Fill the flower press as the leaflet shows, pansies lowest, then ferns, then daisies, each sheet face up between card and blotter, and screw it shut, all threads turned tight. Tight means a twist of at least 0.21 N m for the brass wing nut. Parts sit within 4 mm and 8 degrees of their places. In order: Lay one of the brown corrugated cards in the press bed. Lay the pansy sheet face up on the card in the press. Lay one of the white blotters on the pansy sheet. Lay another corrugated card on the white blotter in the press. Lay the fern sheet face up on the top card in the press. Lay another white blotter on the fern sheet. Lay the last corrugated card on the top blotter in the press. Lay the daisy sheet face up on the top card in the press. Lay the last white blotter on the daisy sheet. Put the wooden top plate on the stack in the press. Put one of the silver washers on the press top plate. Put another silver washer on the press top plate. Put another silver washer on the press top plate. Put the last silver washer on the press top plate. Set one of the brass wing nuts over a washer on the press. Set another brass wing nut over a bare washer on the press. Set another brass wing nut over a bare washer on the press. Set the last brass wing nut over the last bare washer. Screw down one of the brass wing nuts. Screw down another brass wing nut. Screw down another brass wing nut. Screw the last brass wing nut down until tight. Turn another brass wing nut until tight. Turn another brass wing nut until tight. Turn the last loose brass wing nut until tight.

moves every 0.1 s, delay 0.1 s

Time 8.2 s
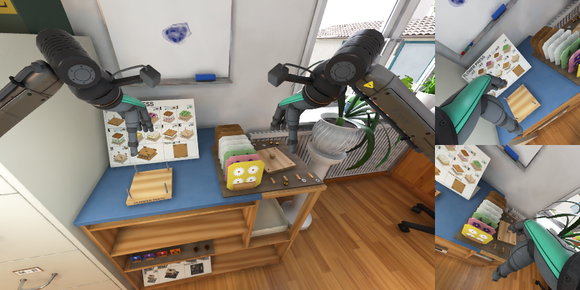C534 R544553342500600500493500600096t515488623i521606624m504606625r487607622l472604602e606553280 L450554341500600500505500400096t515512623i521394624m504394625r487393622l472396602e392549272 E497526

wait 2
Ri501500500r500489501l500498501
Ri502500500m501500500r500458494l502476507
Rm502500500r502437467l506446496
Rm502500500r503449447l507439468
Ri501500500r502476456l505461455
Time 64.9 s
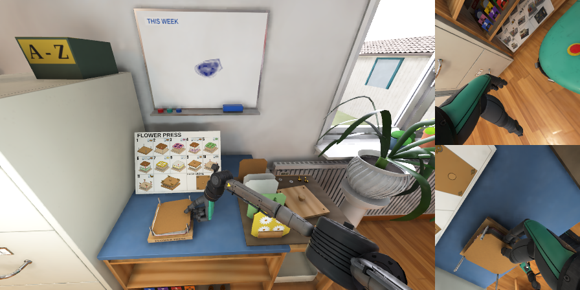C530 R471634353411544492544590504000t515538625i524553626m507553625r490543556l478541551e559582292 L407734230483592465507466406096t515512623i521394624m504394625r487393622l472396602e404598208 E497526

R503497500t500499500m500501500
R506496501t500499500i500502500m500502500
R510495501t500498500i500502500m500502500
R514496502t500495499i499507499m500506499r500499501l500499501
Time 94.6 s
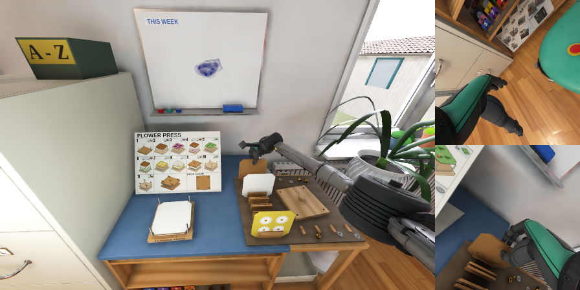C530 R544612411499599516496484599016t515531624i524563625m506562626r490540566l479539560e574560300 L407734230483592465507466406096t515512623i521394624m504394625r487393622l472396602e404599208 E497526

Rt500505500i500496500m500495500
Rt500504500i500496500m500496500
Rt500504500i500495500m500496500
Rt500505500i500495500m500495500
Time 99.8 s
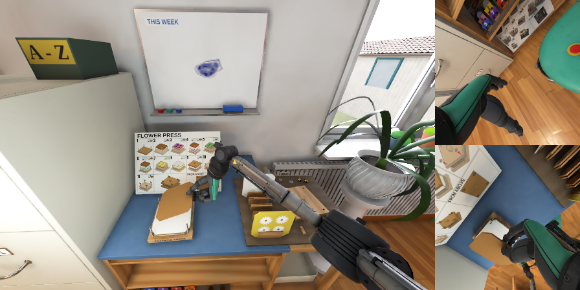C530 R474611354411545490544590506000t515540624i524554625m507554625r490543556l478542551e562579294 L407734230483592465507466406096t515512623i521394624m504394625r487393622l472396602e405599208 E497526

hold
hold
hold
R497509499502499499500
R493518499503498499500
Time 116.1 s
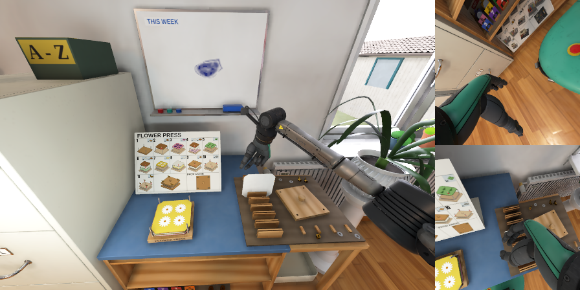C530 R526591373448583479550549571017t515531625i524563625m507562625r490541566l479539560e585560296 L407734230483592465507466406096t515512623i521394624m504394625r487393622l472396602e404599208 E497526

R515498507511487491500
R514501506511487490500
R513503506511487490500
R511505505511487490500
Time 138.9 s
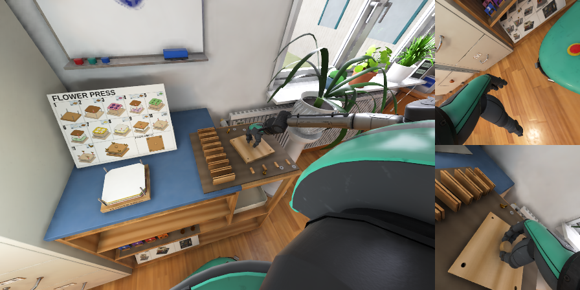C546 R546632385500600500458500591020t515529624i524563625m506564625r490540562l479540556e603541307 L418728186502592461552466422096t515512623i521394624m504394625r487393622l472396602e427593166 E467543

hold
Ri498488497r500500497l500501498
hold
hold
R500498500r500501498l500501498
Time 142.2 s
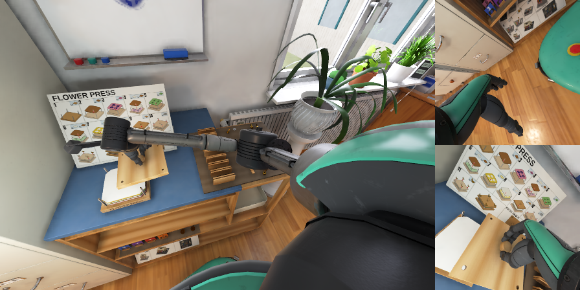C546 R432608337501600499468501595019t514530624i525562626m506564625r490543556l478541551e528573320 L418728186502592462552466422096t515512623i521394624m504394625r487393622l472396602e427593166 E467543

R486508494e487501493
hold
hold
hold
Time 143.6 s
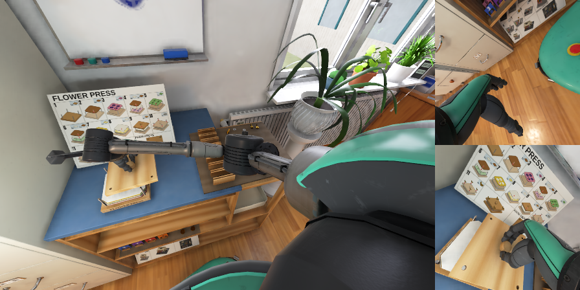C546 R425612334501600500469500595019t514530624i525562626m506564625r490543556l478541551e519574316 L418729186502592461552466422096t515512623i521394624m504394625r487393622l472396602e427593166 E467543

R495500497t505527490
R495500496501501500500
R495500496
R495499496
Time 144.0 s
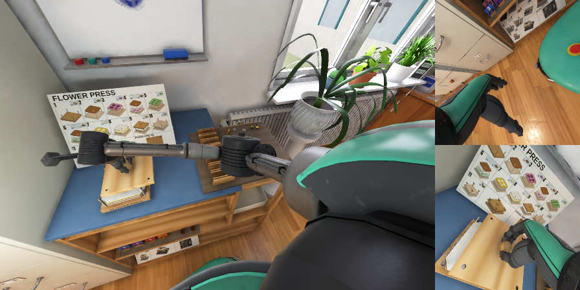C546 R423612333500600501471499596019t515530624i525562626m506564625r490543556l478541551e517574315 L418729186502592461552466422096t515512623i521394624m504394625r487393622l472396602e427593166 E467543

R495499497
R495499497500501501500
R495500497
R496500496
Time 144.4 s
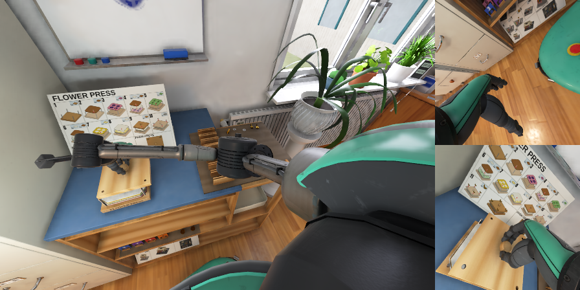C546 R421612331499600501472499596019t515530624i525562626m506564625r490543556l478541551e514574314 L418729186502592461552466422096t515512623i521394624m504394625r487393622l472396602e427593166 E467543

R496500496
R495499496501501500500
R495499496
R495499497
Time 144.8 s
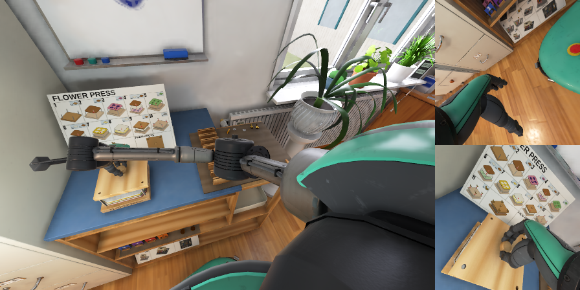C546 R419613330499600501472498596019t515530624i525562626m506564625r490543556l478541551e512574313 L418729186502592461552466422096t515512623i521394624m504394625r487393622l472396602e427593166 E467543

R495500497500501501500
R495500497
R496501496
R497502498i496483493m500488495
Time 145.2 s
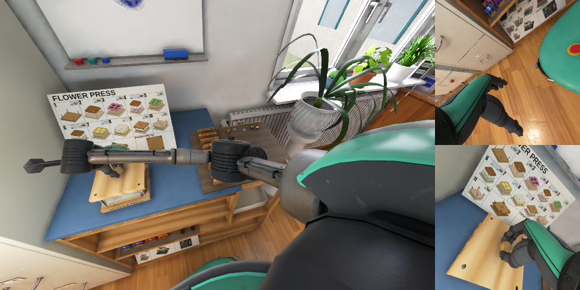C546 R417613329498600501473498596019t515530624i525562626m506564625r490543556l478541551e510573311 L418729186502592461552466422096t515512623i521394624m504394625r487393622l472396602e427593166 E467543

R498503499
R499504499
R500505499
R500505500
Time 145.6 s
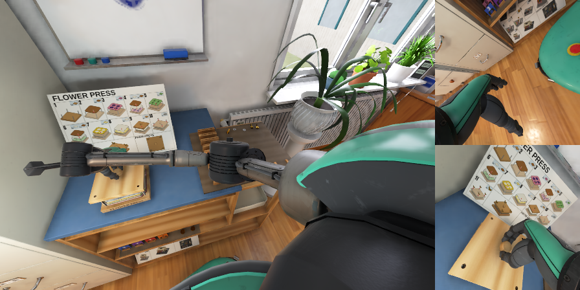C546 R416615328498600501473498596019t515529624i524562626m506564625r490543556l478541551e510574310 L418729186502592461552466422096t515512623i521394624m504394625r487393622l472396602e427593166 E467543

R501506500
R500499500
hold
hold
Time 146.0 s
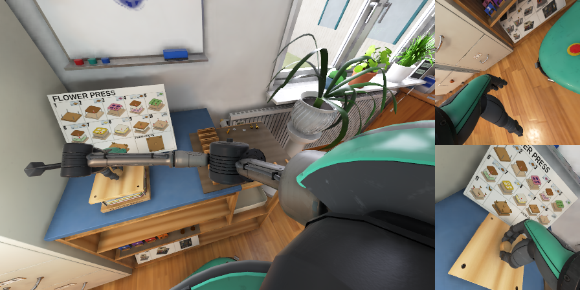C546 R416615328498600501473498596019t515529624i524562625m506564625r490543556l478541551e509574310 L418729186502592462552466422096t515512623i521394624m504394625r487393622l472396602e427593167 E467543

hold
hold
hold
hold
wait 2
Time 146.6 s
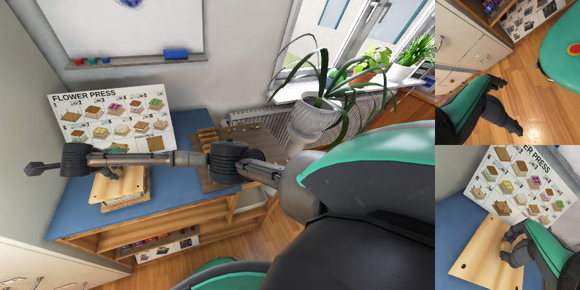C546 R416615328498600501473498596019t515529624i524562625m506564625r490543556l478541551e509574310 L418729186502592461552466422096t515512623i521394624m504394625r487393622l472396602e427593167 E467543

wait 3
R501500500500498500500
R501500501500497500500
R502500501
hold
R501500501
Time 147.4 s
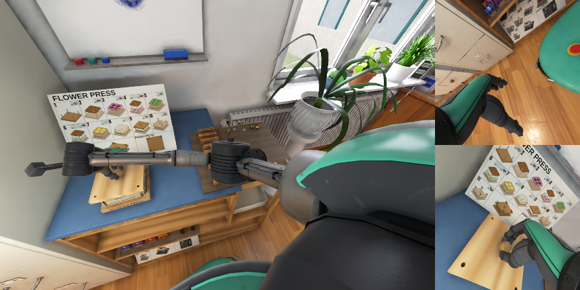C546 R416615329498600501471498596019t516529624i524562625m506564625r490543556l478541551e510574311 L418729186502592462552466422096t515512623i521394624m504394625r487393622l472396602e427593167 E467543

R500500501
R499500501
hold
R499499499
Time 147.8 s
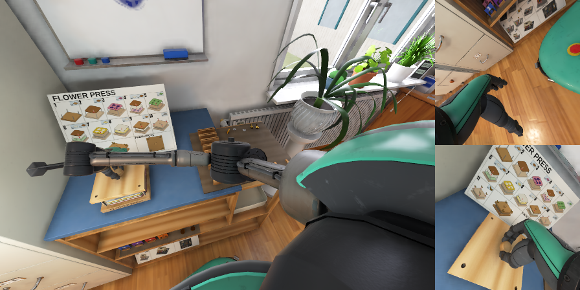C546 R416615329498600501471498596019t516529624i524562625m506564625r490543556l478541551e510574311 L418729186502592461552466422096t515512623i521394624m504394625r487393622l472396602e427593166 E467543

R500499498
hold
R501500499
Rt503528490
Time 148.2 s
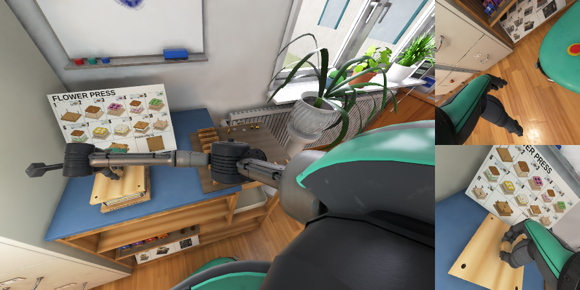C546 R416615328498600501471498596019t515529624i524562625m506564625r490543556l478541551e510574311 L418729186502592461552466422096t515512623i521394624m504394625r487393622l472396602e427593166 E467543

R501500500
R500500500
hold
hold
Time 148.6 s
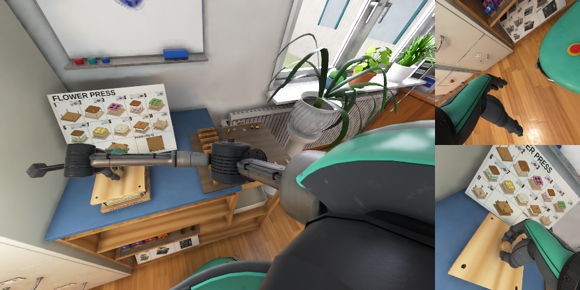C546 R416616328498600501471498596019t515529624i524562625m506564625r490543556l478541551e511575311 L418729186502592461552466422096t515512623i521394624m504394625r487393622l472396602e427593166 E467543

R500499500
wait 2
R500500500
R500502500
R501504500
R501504500
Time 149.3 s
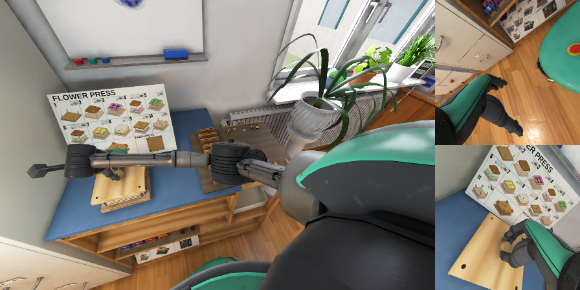C546 R416617328498600501471498596019t515529624i524562625m506564625r490543556l478541551e510575310 L418729186502592461552466422096t515512623i521394624m504394625r487393622l472396602e427593166 E467543

R501505500
R500505500
R500504500
R500504500
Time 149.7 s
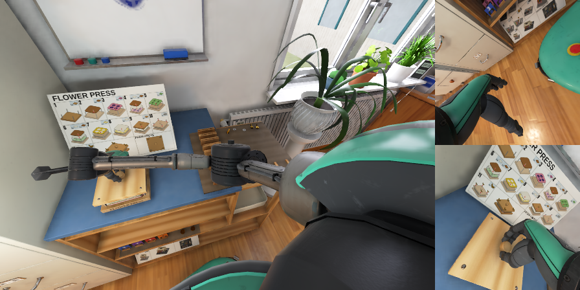C546 R416619328498600501471498596019t515529624i524562625m506564625r490543556l478541551e511576310 L418729186502592461552466422096t515512623i521394624m504394625r487393622l472396602e427593166 E467543

R500504500
R500504499
R500504499
R500504500
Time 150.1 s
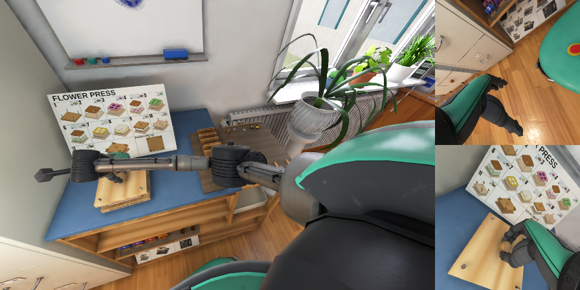C546 R416621329498600501471498596019t515529624i524562625m506564625r490543556l478541551e511576309 L418729186502592461552466422096t515512623i521394624m504394625r487393622l472396602e427593166 E467543

R501504500
hold
hold
R500499500
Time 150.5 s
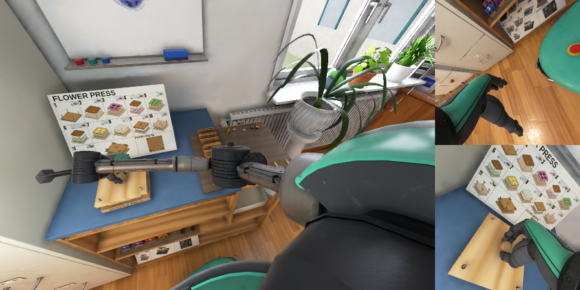C546 R416622329498600502471498596019t515529624i524562625m506564625r490543556l478541551e510577309 L418729186502592462552466422096t515512623i521394624m504394625r487393622l472396602e427593167 E467543

hold
hold
hold
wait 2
R501501500t502515496i498491497m500494498
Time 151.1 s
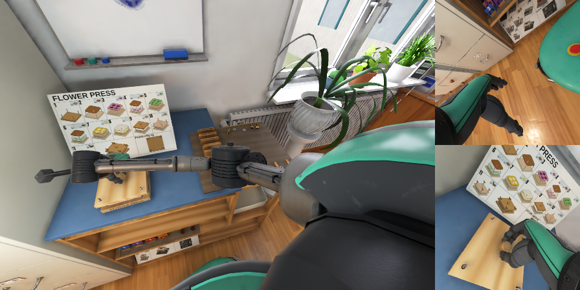C546 R416621328498600501471498596019t515529624i524562625m506564625r490543556l478541551e511576309 L418729186502592461552466422096t515512623i521394624m504394625r487393622l472396602e427593167 E467543

Rt501500500i500499500m500499500
Rt500499500i500501500m500501500
Rt500499500i500502500m500502500
Rt500499500i500502500m500502500
Rt500498500i500502500m500503500
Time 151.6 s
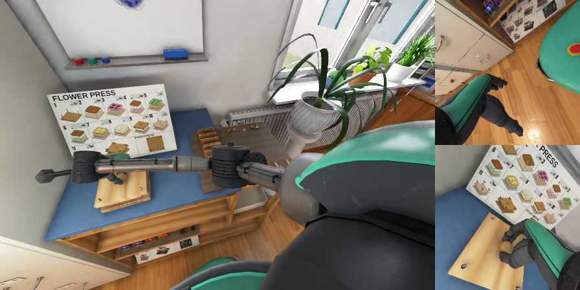C546 R416622328498600501471498596024t515527625i524565626m506566625r490543556l478541551e511577309 L418729186502592461552466422096t515512623i521394624m504394625r487393622l472396602e427593167 E467543

Rt500492500i500509500m500509500r500498503l500499501
Rt500489499i499512499m500511500r500497504l501498505
Rt500492499m500508500r500498506l500499504
Rt500496500i500504500m500503500l500499503
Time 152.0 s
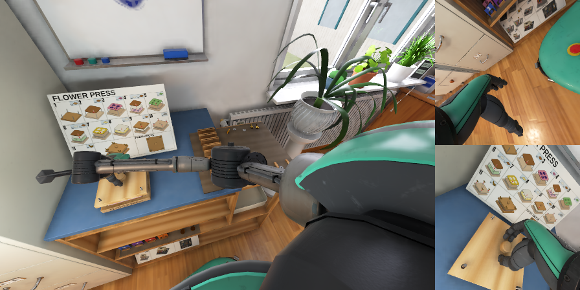C546 R416622328498600501471498596042t515518624i524574625m506575625r490541559l479540554e511577309 L418729186502592462552466422096t515512623i521394624m504394625r487393622l472396602e427593167 E467543

Rl500500502
Rr500500502
R500499500t500501500r500500502l501500502
Rr500500502
R500495500r500500502l500500502
R500488500r500500502
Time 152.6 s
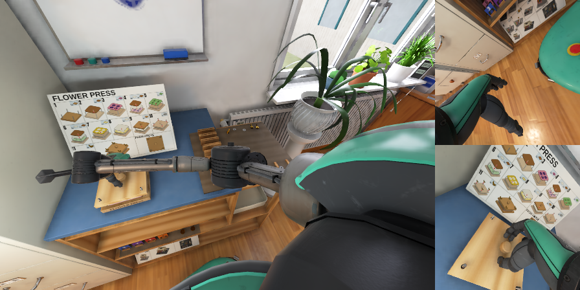C546 R416622328498600501471498596045t515517625i524576626m506577625r490540564l479539558e511577309 L418729186502592461552466422096t515512623i521394624m504394625r487393622l472396602e427593167 E467543

R500480500
R500474500
R500475501
R500480500
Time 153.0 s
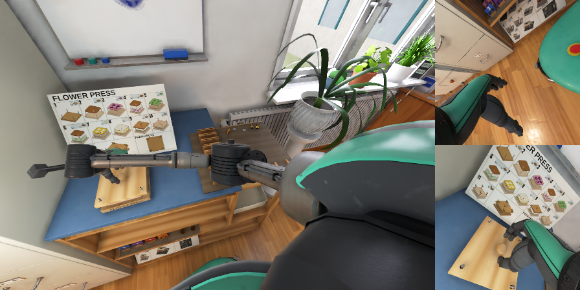C546 R416615328498600501471498596045t515517624i524576626m506577625r490540566l478540559e510575310 L418729186502592461552466422096t515512623i521394624m504394625r487393622l472396602e427593166 E467543

R500488500
hold
hold
hold
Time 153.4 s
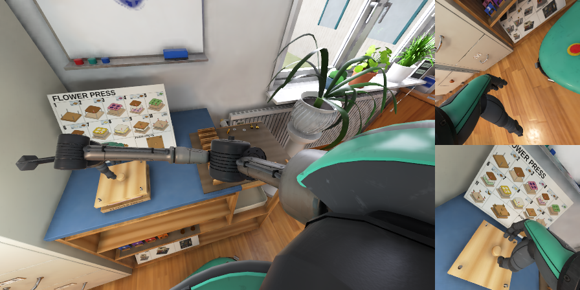C546 R416609328498600502471498596045t515517624i524576626m506577625r490540566l478540559e510573311 L418729186502592461552466422096t515512623i521394624m504394625r487393622l472396602e427593167 E467543

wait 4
Rt500499500i499502500m500499500
Rt500493501i498509501m499491497
Rt500483501i495518501m499475480
R500500500t500476500i493524499m500469460
Rt500478498m500479460
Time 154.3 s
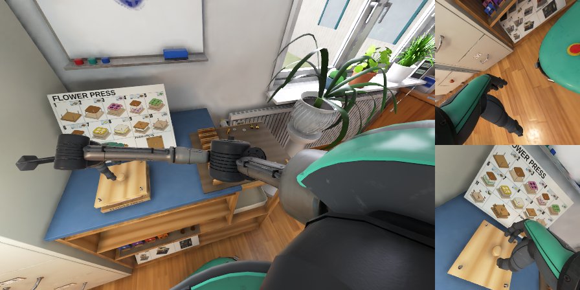C546 R416609328498600501471498596051t515510626i522586627m506565619r490540566l478540559e510573311 L418729186502592461552466422096t515512623i521394624m504394625r487393622l472396602e427593167 E467543

Ri496511497m501492472
Rm501499488
Rm500499494
Rm500500497
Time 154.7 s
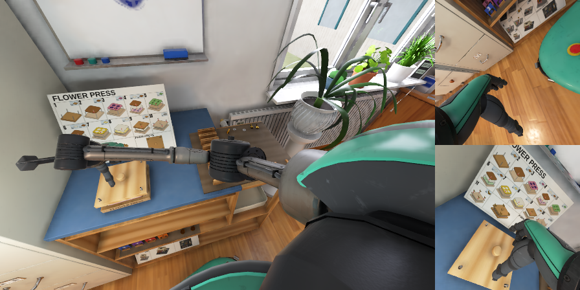C546 R416609328498600501471498596071t515489623i516605624m506544577r490540566l478540559e510573311 L418729186502592461552466422096t515512623i521394624m504394625r487393622l472396602e427593167 E467543

R505501504t500508501i499494501
R515502511500499500500t500514501i499489501
R527504521t500515499i500488501
R536505530500498500500t500512493i500491499e538503519
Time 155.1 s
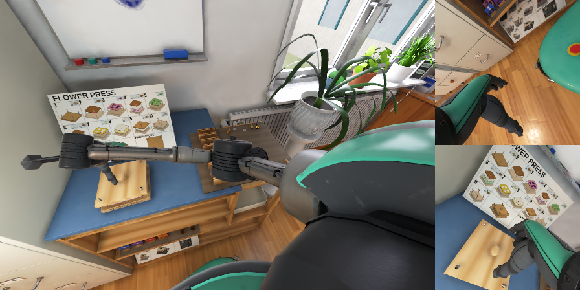C546 R419610330498600502470498595061t515496624i515599626m506544574r490540566l478540559e513574313 L418729186502592462552466422096t515512623i521394624m504394625r487393622l472396602e427593167 E467543

R542506534500497499500t500512486i500490491e544501519
R544506536500497499500t501511485i500488484e547500517
R544506535499497500500t501510489i501489484
R544507535499497500500t502512494i502491490
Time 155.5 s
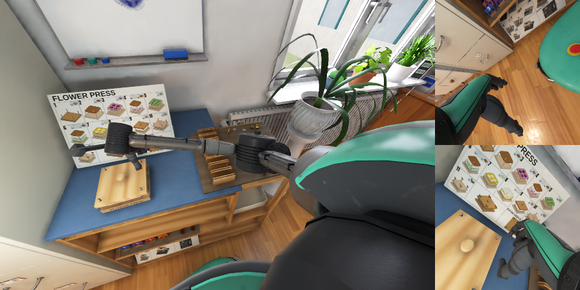C546 R434612343499600502467498594035t515513612i515582617m506544574r490540566l478540559e529575319 L418729186502592461552466422096t515512623i521394624m504394625r487393622l472396602e427593166 E467543

R544506535500497500500t501508498i502490497
R544507535500497499500i501494499
R544507535500497499500t500501500i500495500e541491504
R544506535500497500500i500498500e540489503
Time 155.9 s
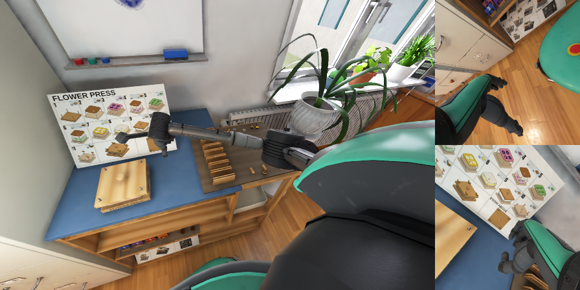C546 R452615357499600501463498593019t517523606i517571608m506544574r490540566l478540559e547574322 L418729186502592462552466422096t515512623i521394624m504394625r487393622l472396602e427593166 E467543

R544506535500497500500e538488501
R544506535t500498500
R544506535500498500500t500502499i501496499m500500499r500500499l501500500
R544507535500497500500t500502500i500499500m500499500r500499500
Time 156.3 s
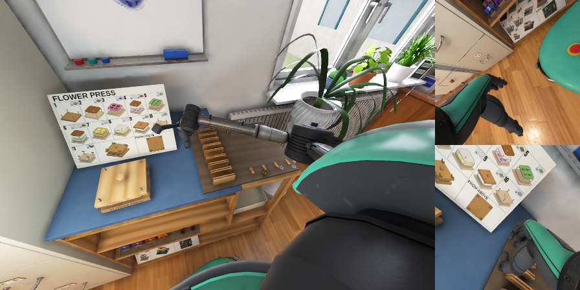C546 R470618372499600501459499591018t517523606i517569608m506544574r490540566l478540559e563570323 L418729186502592461552466422096t515512623i521394624m504394625r487393622l472396602e427593167 E467543

R544506535500497500500t500503499i500498499r500500499
R544506534500497500500t500501500i499502500m500500501r500500501
R544506535500497500500
R544507535500497500500
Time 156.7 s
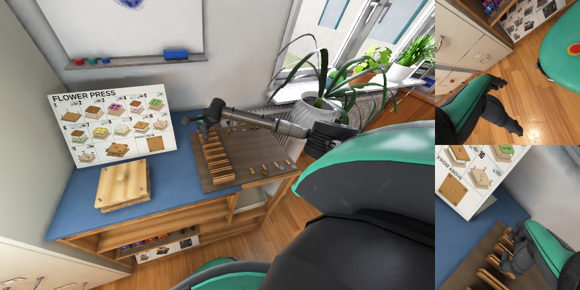C546 R488620386499600501456499590014t517526606i517567607m506543574r490540566l479540559e574566321 L418729186502592462552466422096t515512623i521394624m504394625r487393622l472396602e427593167 E467543

R544506535500497500500e512489500
R543506534500497499500
R543506534500498499500
R543506534500498500500
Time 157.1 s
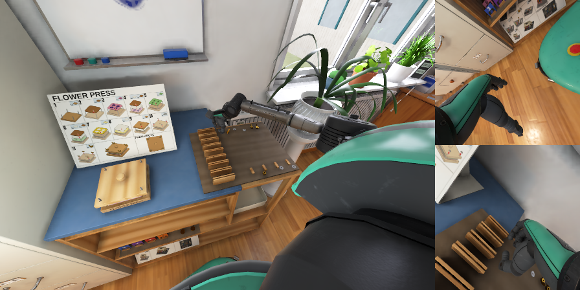C546 R505623400500600501452499587016t517526606i517569607m506543575r490540566l479540559e579562321 L418729186502592462552466422096t515512623i521394624m504394625r487393622l472396602e427593166 E467543

R544508534500497500500
R543510534500497500500
R535516527500498500500
R522523518500498500500
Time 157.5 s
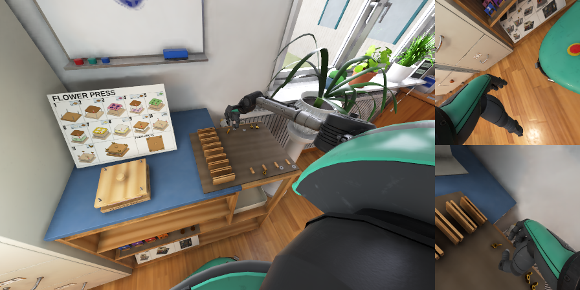C546 R523627414500600500448500586016t517526606i517569607m506543575r490540566l479540559e577562322 L418728186502592462552466422096t515512623i521394624m504394625r487393622l472396602e426593166 E467543

R511524508
R504514503
hold
hold
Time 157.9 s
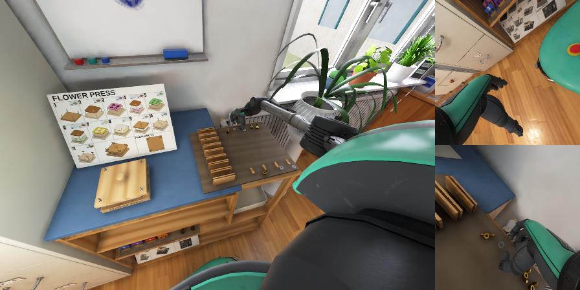C546 R529634419500600500447500585016t517526606i517569607m506543575r490540566l479540559e571565323 L418728186502592461552466422096t515512623i521394624m504394625r487393622l472396602e427593166 E467543

hold
hold
hold
R499501500
R498503501
